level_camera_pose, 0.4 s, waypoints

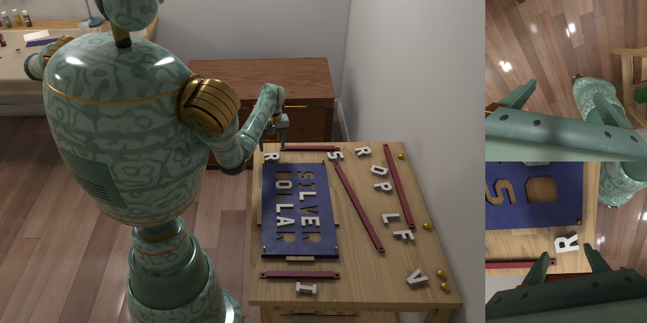R 59 995 1228, 1 100 -1, -99 0 -13, 66. L -457 982 1428, 0 100 0, 84 0 -54, 110. Base. Camera 1055, -3 65 76, 100 5 0
R515749557501600499401500487066 L386745607500600500584500446110 B500500500

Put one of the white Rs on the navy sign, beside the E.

R515753559500600500400500491066
